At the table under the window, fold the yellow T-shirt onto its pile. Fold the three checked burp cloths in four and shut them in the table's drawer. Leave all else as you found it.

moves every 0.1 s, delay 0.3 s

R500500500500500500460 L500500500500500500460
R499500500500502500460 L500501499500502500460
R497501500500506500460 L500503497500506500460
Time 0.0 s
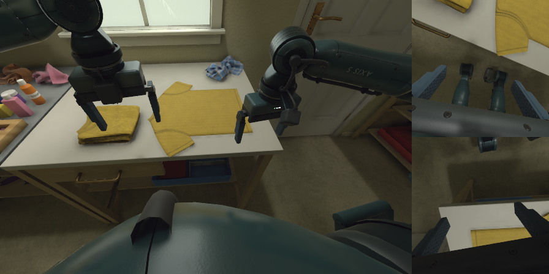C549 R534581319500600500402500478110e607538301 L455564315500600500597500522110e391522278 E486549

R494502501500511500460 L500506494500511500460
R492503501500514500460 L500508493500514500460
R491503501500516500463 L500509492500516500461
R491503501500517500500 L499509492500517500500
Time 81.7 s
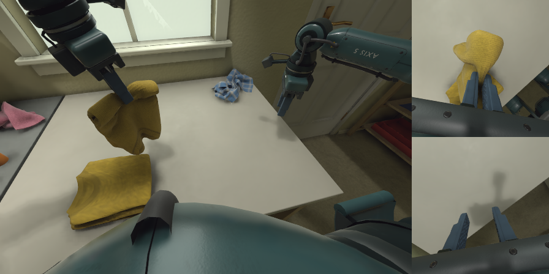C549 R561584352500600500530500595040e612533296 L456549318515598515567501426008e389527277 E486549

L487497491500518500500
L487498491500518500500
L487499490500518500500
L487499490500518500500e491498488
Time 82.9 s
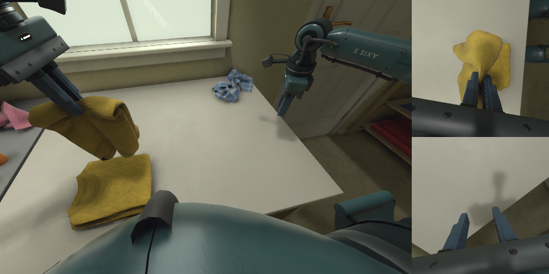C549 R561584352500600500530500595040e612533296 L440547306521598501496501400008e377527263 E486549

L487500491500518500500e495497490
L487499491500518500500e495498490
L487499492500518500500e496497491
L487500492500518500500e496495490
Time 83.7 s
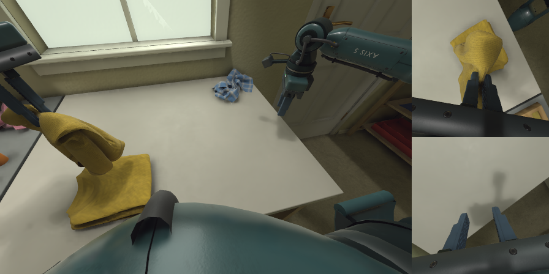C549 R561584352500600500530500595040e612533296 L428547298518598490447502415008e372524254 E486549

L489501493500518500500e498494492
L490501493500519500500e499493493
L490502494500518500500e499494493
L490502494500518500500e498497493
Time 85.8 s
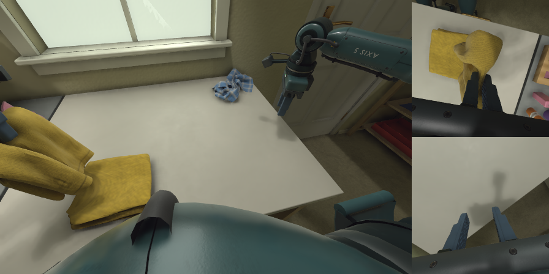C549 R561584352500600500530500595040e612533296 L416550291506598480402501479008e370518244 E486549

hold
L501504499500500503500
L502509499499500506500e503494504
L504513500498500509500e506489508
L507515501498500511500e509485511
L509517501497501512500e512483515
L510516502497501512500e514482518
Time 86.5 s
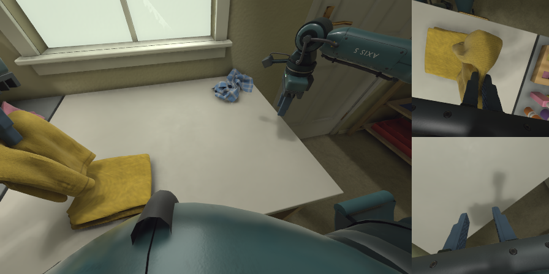C549 R561584352500600500530500595040e612533296 L416552290500598479403496478008e370517245 E486549

L512515503498500512500e517481520
L514515503498500512500e520484524
L516515504497500512500e523484526
L516515504497500511500e527483527
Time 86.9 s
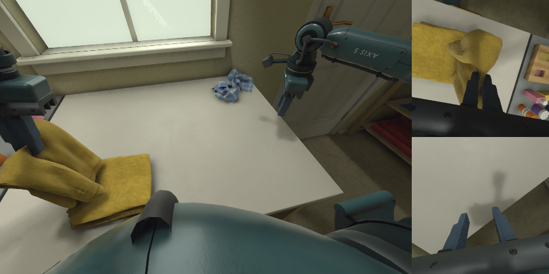C549 R561584352500600500530500595040e612534296 L420559291484595475405478479008e375511251 E486549

L516514504497500511500e527487526
L515514503498500511500e527494527
L515515503498500511500e526499527
L515515504498501510500e527501527
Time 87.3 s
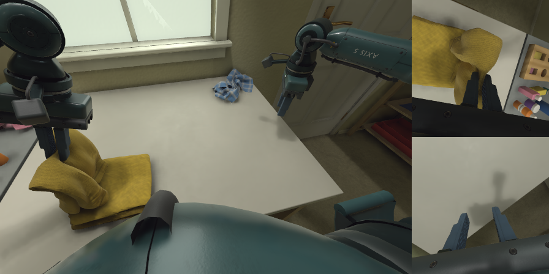C549 R561584352500600500530500595040e611533296 L427566293466589471411459480008e388502264 E486549

L515514504497501510500e529502526
L515514503497500510500
L514513503498500509500
L512511503498500508500
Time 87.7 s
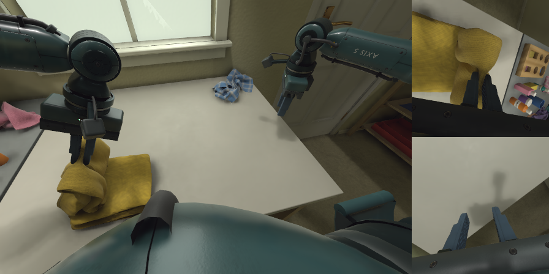C549 R561584352500600500530500595040e612533296 L433572294454583469417447481008e396502273 E486549

L508508502499500506500
L506506501499500505500
hold
L501501500
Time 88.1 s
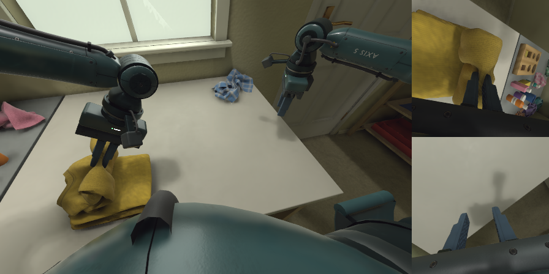C549 R561584352500600500530500595040e611533296 L439577295444576466425437483008e408504282 E486549

hold
hold
hold
hold
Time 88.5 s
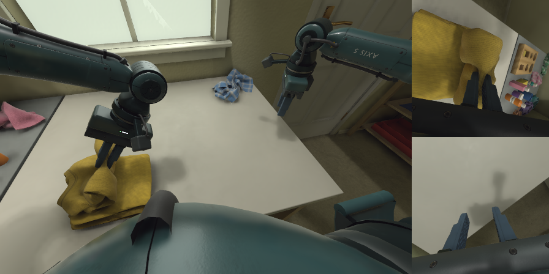C549 R561584352500600500530500595040e612533296 L440578296442574466427434483008e411505284 E486549

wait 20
L504503501499500503500
L507506502499500505500
L511510502498500507500
L513511503498500508500
L515513503498500509500
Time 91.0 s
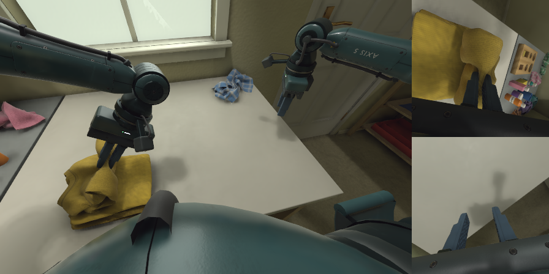C549 R561584352500600500530500595040e612533296 L441579296440572466428433484008e412506285 E486549

L515513504498500509500e533512513
L515513504497500509500e537508510
L515512504498500509500e539506508
L514511503498500508500e533509506
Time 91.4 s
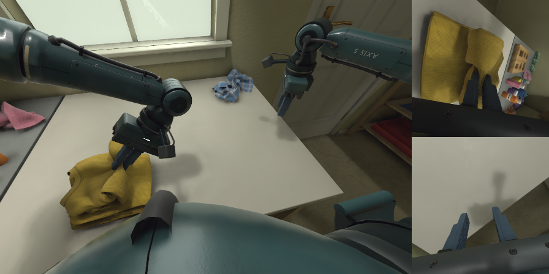C549 R561584352500600500530500595040e612533296 L446584297432564464436424486008e423510290 E486549

L512509502499500507500
L509507502499500505500
L507505502499500504500
hold
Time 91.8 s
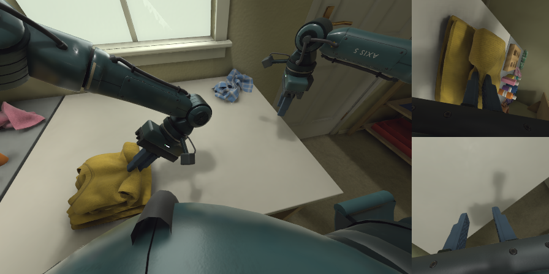C549 R561584352500600500530500595040e611533296 L452589298425554461446417488008e438514294 E486549

hold
hold
hold
hold
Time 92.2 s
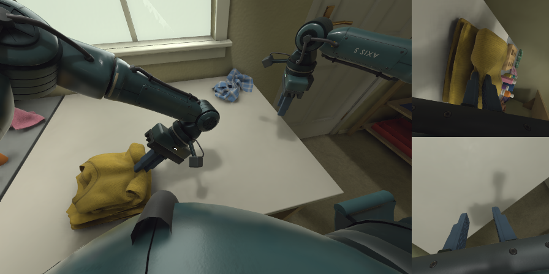C549 R561584352500600500530500595040e611533296 L455590299423550461450414489008e443518295 E486549

L496495499501500498500
L492489498501500495500
L487484497502500491500
L484481496502500490500
L483478496502500489500e466473485
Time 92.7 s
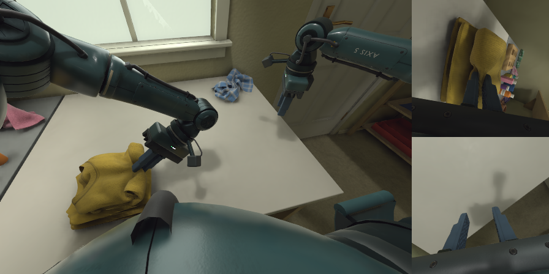C549 R561584352500600500530500595040e611533296 L454589299424552462448415488008e442517295 E486549

L483477496502500490500
L483477497503500490500
L483477497502500490500
L484476496502500490500
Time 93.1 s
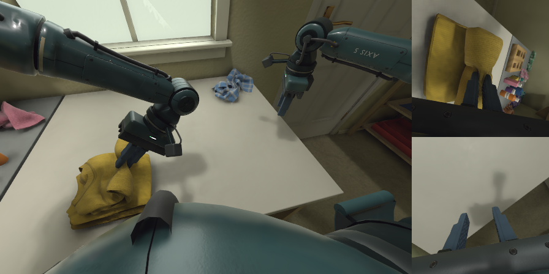C549 R561584352500600500530500595040e612534296 L447581297433564464436425486008e429507290 E486549

L484477496502500490500
L483478496502500490500e469487474
L482479496502500491500
L481479496502500491500
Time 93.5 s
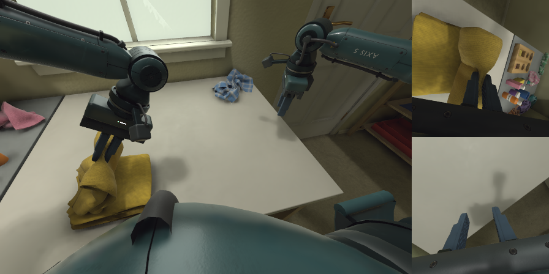C549 R561584352500600500530500595040e612533296 L440571296443575466425436483008e414499282 E486549

L480479496502500491500
L479478495502500491500
L478478495502500492500
L478480495501500492500e475501471
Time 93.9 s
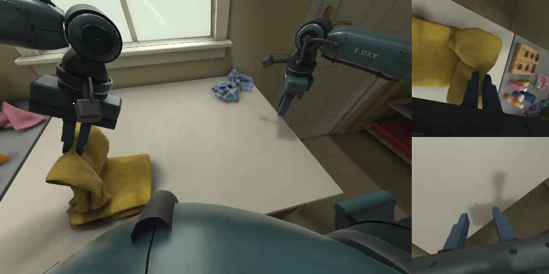C549 R561584352500600500530500595040e611533296 L432562294454583469417447481008e401495271 E486549

L477482495501500491500e477503471
L476487494502500491500e476507471
L475492494502500492500e477511473
L474496494502500493500e479513475
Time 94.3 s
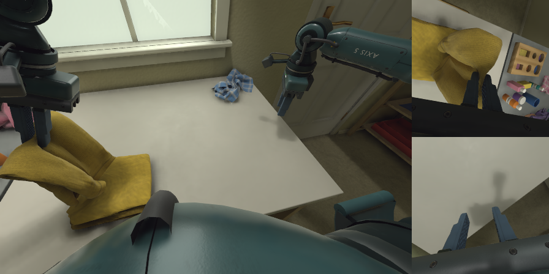C549 R561584352500600500530500595040e612533296 L423553292465589471411458480008e389495259 E486549

L473499494501500495500e481514477
L475500494501500496500e484514479
L477500495501500496500e487513481
L482500496501500497500
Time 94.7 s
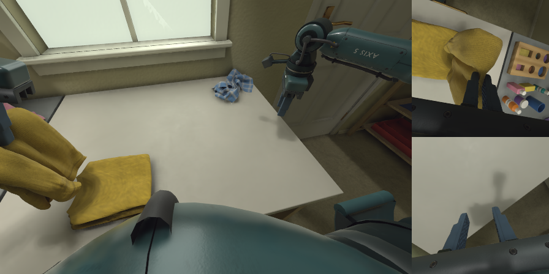C549 R561584352500600500530500595040e612534296 L412550289475593473407470479008e379500247 E486549

L488500497500500498500
L494500499
L498500500500500499500
hold
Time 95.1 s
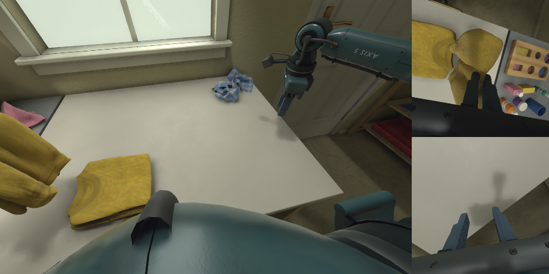C549 R561584352500600500530500595040e612533296 L403550287480595475406474479008e373505240 E486549

hold
hold
hold
hold
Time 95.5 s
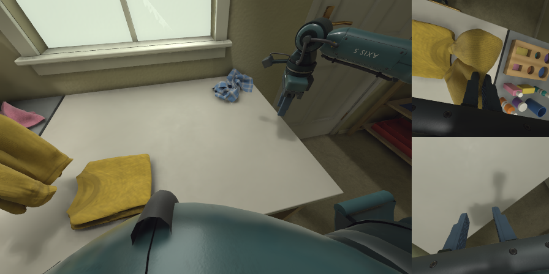C549 R561584352500600500530500595040e612533296 L402550287481595474405475479008e373506238 E486549

L500499500500500499500
hold
hold
hold
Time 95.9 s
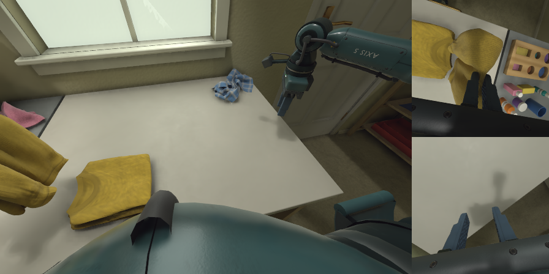C549 R561584352500600500530500595040e612533296 L402550287481595474405475479008e373506238 E486549

hold
hold
hold
hold
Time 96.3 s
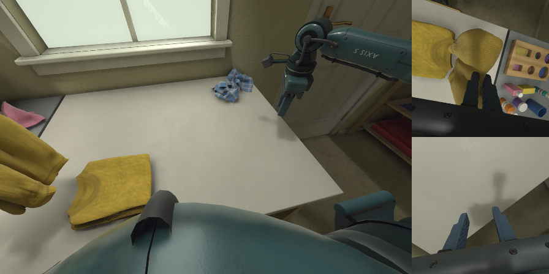C549 R561584352500600500530500595040e611533296 L402550287481595474405476479008e372506238 E486549

hold
hold
hold
hold
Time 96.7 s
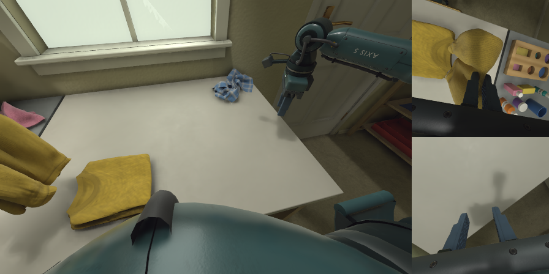C549 R561584352500600500530500595040e612533296 L402550287481595474405476479008e372506238 E486549

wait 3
L493502498500500501500
L485505496500500503500
L479508494499500505500
L478511494498500506500
L483514496498500506500
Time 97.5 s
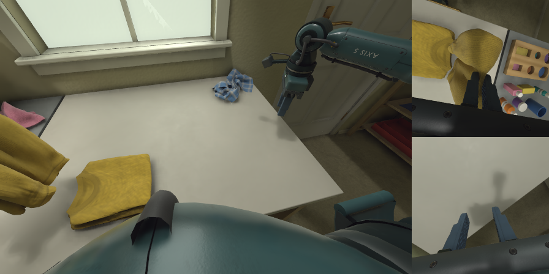C549 R561584352500600500530500595040e611533296 L401550287480595474406475479008e372506238 E486549

L490517498499500507500e499502500
L497521499499500507500e501500505
L501523500498500507500e502500510
L504521501498500507500
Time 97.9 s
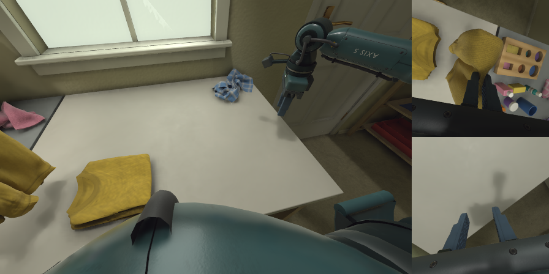C549 R561584352500600500530500595040e612533296 L393555285473592472408467479008e370510235 E486549

L507517502499500507500
L512512503499500506500
L516507504498500506500
L521504505498500506500
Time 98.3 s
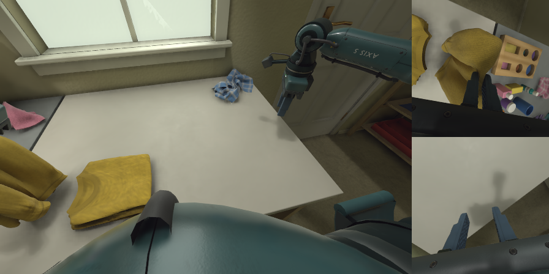C549 R561584352500600500530500595040e612533296 L393564285463588470412457480008e371510239 E486549

L525504505499500506500
L526504506499500506500e521488529
L526504506499500506500
L524504506498500506500
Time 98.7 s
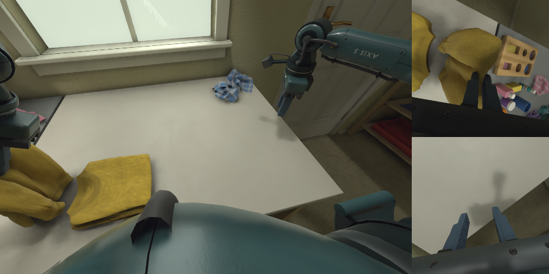C549 R561584352500600500530500595040e612533296 L399568286455584468417448481008e375508248 E486549

L522505505498500506500
L522506505498500506500
L522507505499500507500
L521507505499500507500e526498525
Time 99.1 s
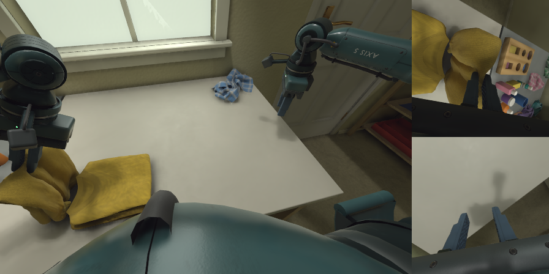C549 R561584352500600500530500595040e611533296 L411570289447578467422440482008e386503263 E486549

L520507505499500506500e530494522
L519507504499500505500e531491519
L517506504499500504500e526495516
L512504503499500503500
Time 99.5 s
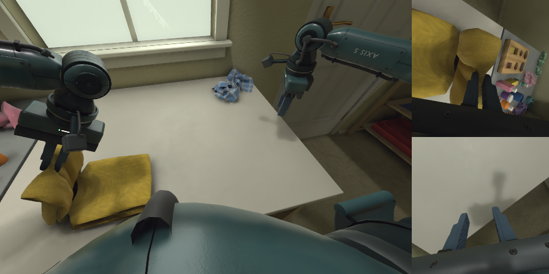C549 R561584352500600500530500595040e612533296 L419572291441573465428433483008e394503271 E486549

L508504502499500503500
L504502501
hold
hold
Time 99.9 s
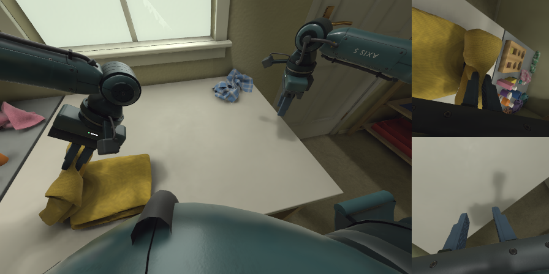C549 R561584352500600500530500595040e611533296 L426575292436568464432428485008e405501278 E486549

hold
hold
hold
L504502501500500502500
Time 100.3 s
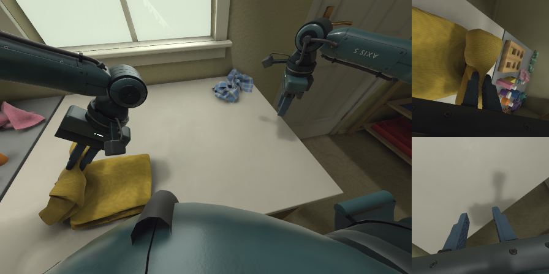C549 R561584352500600500530500595040e612533296 L427575293435567464433427485008e406502279 E486549

L509504502499500503500
L513507503499500504500
L516508504499500504500
L517509504499501504500
L517509504499501505500
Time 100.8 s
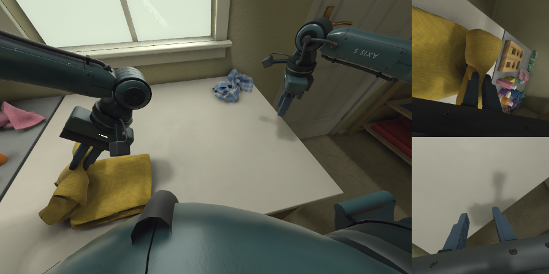C549 R561584352500600500530500595040e612533296 L429576293434566464435426485008e409502281 E486549

L517510504499500505500e525508513
L518510504499500505500
L518509504499500504500
L517509504499500504500
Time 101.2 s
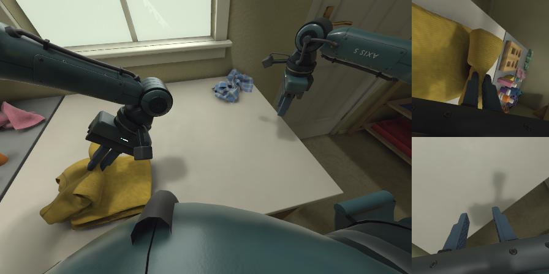C549 R561584352500600500530500595040e612533296 L436580295430561463439422487008e417506287 E486549

L517509504499500504500
L517509504499500505500
L517509504499500505500
L517509503499500504500
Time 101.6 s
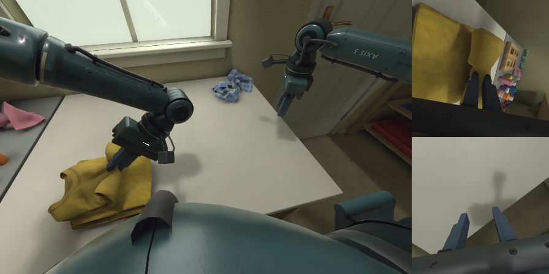C549 R561585352500600500530500595040e612533296 L443584296426556462444418488008e427511292 E486549

L515509503499500503500e521510504
L513507503499500503500
L510505503500500503500
L507504502
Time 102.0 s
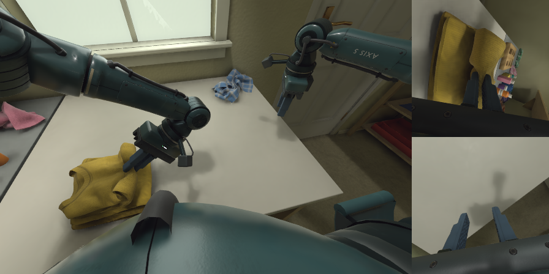C549 R561585352500600500530500595040e612533296 L450588298423550462450414489008e437517295 E486549

hold
L501500500
hold
hold
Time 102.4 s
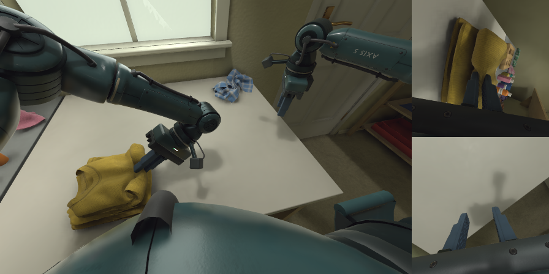C549 R561585352500600500530500595040e612533296 L455591299421548461453413489008e443521296 E486549

L501500500500500500516
L501501501
L502501501500500499500
hold
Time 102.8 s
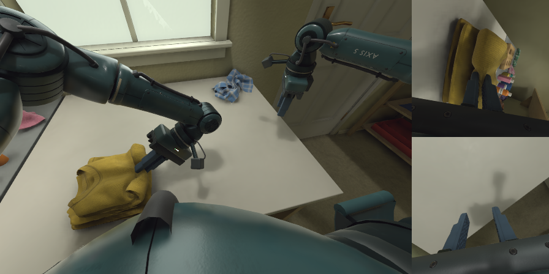C549 R561585352500600500530500595040e612533296 L455591299421548461453413489010e443521296 E486549

L501500500500500498500
L501500501
L501500501
hold
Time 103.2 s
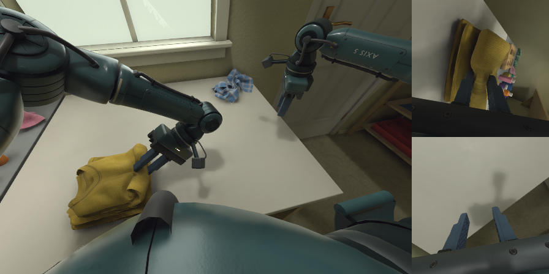C549 R561585352500600500530500595040e612533296 L456591299422549461452413489024e443521296 E486549

hold
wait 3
L505501501500500499500
L510503502501500498500
L515504503501500497500
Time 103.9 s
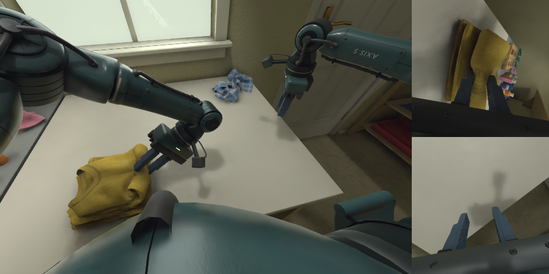C549 R561585352500600500530500595040e612533296 L456591299422549461451414489024e443521296 E486549

L518504504501500497500
L520503504501500497500
L520503504501500496500e513502499
L520502504501500495500
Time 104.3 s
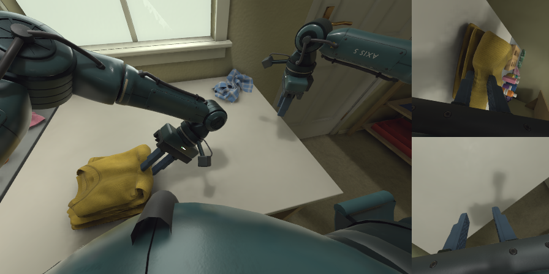C549 R561585352500600500530500595040e612533296 L461592300424552462448415488024e445522296 E486549

L519501505501500495500
L517498506502500493500
L515494507502500491500
L513491508502500491500
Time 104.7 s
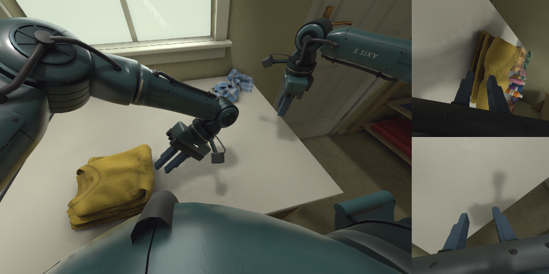C549 R561584352500600500530500595040e611533296 L469593302427557462443419487024e450523296 E486549

L511489507502500492500
L507490505502500494500
L504493504501500496500
L502496502
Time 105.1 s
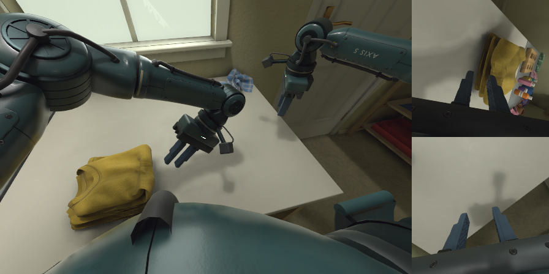C549 R561584352500600500530500595040e611533296 L476590305435568465433428485024e450522295 E486549

L501498501500500499500
hold
hold
R498500501501502500500 L499499502503497500521e499495499
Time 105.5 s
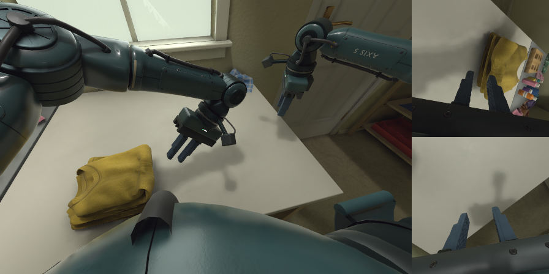C549 R561584352500600500530500595040e611533296 L477588306438570465430430484024e449520295 E486549

R496499502501504501500 L498497504506493499500
R493499503501506501500 L497495506509490497500
R492499505502507501500 L496494508512489497500
R491499505502508501500 L496494509513488497500
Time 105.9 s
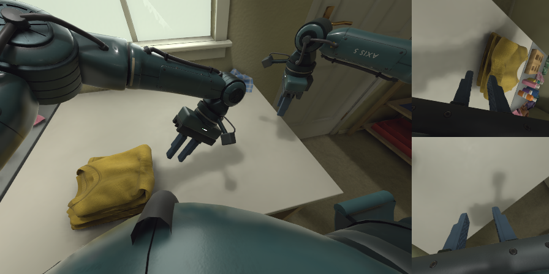C549 R560584352500600500532500595040e611534296 L477587307439572465430431480030e449520295 E486549

R491499505502508501500 L497494509513487497500
R491499505502508501500 L496493510513487497500e487485495
R491499505502508501500 L496493510513488497500e487485494
R492498505502508501500 L496494509513488497500e487486494
